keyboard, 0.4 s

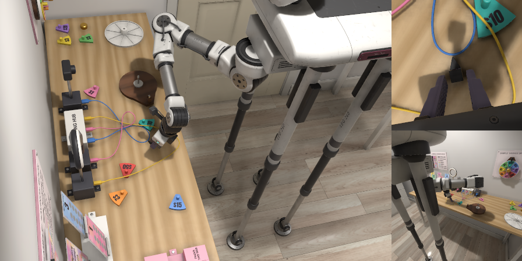R 6 1384 976, -29 94 18, 50 -1 87, 30. Camera 1408, 9 79 60, 99 -11 0

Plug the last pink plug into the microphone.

> f1 x4
